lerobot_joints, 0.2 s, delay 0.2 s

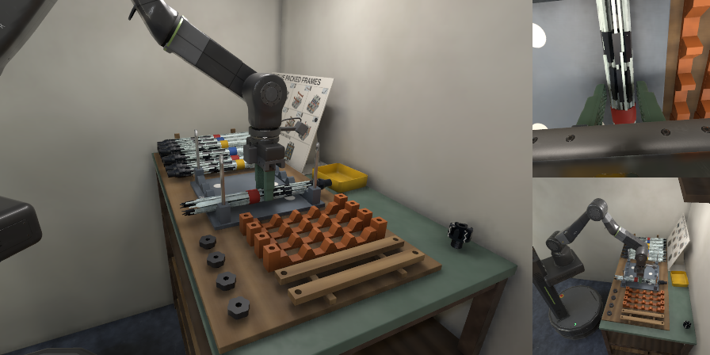R joints 47 60 63 0 56 -2, 441 -498 54, 0 0 -100, -70 -72 0, 37. Torso joints 443. Base. Camera -151 -734 343, 87 34 -37, 37 -93 1
{"j1.pos": 46.6, "j2.pos": 60.4, "j3.pos": 63.2, "j4.pos": -0.2, "j5.pos": 56.3, "j6.pos": -2.2, "grip.pos": 33, "t1.pos": 443.1, "forward.pos": 0.0, "left.pos": 0.0, "turn_left.pos": 0.0}

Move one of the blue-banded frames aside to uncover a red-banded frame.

{"j1.pos": 46.1, "j2.pos": 55.5, "j3.pos": 62.5, "j4.pos": -0.2, "j5.pos": 61.9, "j6.pos": -1.7, "grip.pos": 33, "t1.pos": 443.2, "forward.pos": 0.0, "left.pos": 0.1, "turn_left.pos": 0.0}
